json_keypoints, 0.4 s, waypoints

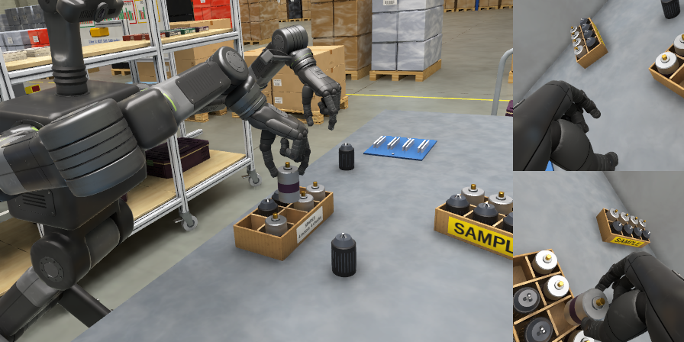R 487 13 150, 0 0 -100, 95 33 0, 22, tips 16 21 124, 15 72 125, 7 45 62, -10 43 55, -22 42 50. L 500 297 162, 0 0 -100, -86 50 0, 33, tips 15 -14 124, 15 -79 125, 7 -43 74, -10 -40 66, -21 -39 60. Base. Camera 696 -742 456, -32 88 -36, 95 31 -9
{"right": {"points": [487.6, 13.0, 270.1, 467.2, 6.2, 150.2, 507.1, 19.9, 150.0], "thumb": [15.6, 21.2, 124.2], "index": [15.1, 71.7, 125.3], "middle": [6.6, 45.1, 62.3], "ring": [-10.1, 43.3, 55.5], "little": [-21.8, 42.0, 50.5]}, "left": {"points": [499.8, 297.7, 282.0, 477.2, 310.6, 161.9, 522.6, 284.1, 162.1], "thumb": [15.0, -13.8, 124.4], "index": [15.1, -79.2, 125.0], "middle": [6.6, -43.4, 74.0], "ring": [-9.6, -40.2, 65.7], "little": [-21.5, -38.8, 59.6]}, "base": [0.0, 0.0, 0.000]}

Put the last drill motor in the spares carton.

{"right": {"points": [487.8, 12.6, 246.5, 474.7, 8.2, 126.5, 500.1, 16.9, 126.4], "thumb": [16.2, 41.7, 119.2], "index": [17.6, 51.6, 120.2], "ring": [-10.2, 43.6, 55.3], "little": [-21.2, 41.5, 50.8]}, "left": {"points": [499.7, 297.9, 281.9, 477.1, 310.9, 161.9, 522.6, 284.4, 162.0], "thumb": [15.3, -13.5, 124.4], "index": [15.1, -78.8, 125.0], "middle": [6.7, -43.4, 74.2], "ring": [-9.6, -40.2, 65.5], "little": [-21.3, -38.7, 59.7]}, "base": [0.0, 0.2, 0.000]}
